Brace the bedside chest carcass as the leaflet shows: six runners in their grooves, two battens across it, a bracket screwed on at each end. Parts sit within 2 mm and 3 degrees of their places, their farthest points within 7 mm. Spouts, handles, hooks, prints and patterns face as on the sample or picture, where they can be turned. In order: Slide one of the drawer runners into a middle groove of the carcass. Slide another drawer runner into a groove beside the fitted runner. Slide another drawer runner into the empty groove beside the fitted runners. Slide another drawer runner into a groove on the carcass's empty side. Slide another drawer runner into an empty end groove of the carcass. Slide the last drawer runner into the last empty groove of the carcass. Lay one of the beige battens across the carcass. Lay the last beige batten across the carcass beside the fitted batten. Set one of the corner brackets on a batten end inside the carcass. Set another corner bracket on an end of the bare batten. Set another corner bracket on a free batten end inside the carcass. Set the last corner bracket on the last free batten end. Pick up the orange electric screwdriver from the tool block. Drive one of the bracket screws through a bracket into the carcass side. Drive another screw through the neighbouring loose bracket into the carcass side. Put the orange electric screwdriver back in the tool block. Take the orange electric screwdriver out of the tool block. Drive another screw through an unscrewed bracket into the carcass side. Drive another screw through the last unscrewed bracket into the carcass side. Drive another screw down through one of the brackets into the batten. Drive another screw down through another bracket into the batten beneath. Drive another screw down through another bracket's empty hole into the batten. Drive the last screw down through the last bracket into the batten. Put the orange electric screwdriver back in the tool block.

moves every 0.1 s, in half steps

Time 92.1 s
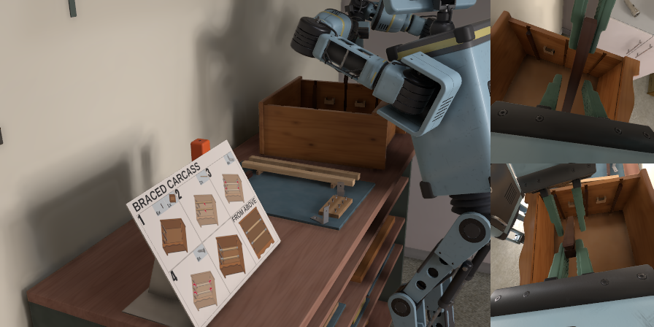C521 R595604794480571432404500529013e677590812 L592613784520571567596501471034e545570679

R500500500500502500500 L495490484
R502500500500506496500 L483488469498500500500
R504498502501512488500 L468492455494502503500
R508498503502524474500 L450506438490502505500
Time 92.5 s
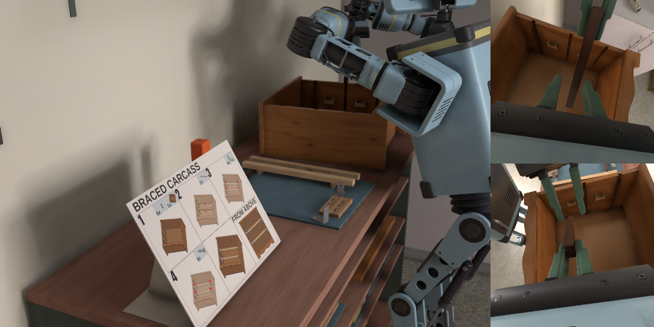C521 R596604794480573434407506536013e678589812 L586611776519573565596501471034e542569673

R513498505500540462500 L435522424486502505500
R519496506501554452500 L420536415485504507500e461512423
R523494508503562445500 L413544412483504508500
R525494508503568445500 L413546410481504508500
